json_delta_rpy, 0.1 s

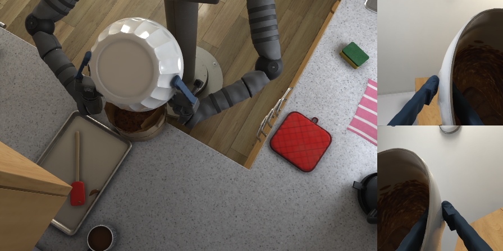R 459 -218 1221, -29 24 93, -3 -97 24, 5. L 507 34 1221, -13 -22 97, -28 -93 -25, 6. Camera 883 115 2120, -26 -2 -97, -10 100 0

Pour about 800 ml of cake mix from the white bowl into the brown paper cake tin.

{"right": {"grip": 0.00}, "left": {"position": {"x": -1.0, "y": 0.3, "z": 0.0}, "grip": 0.00}}
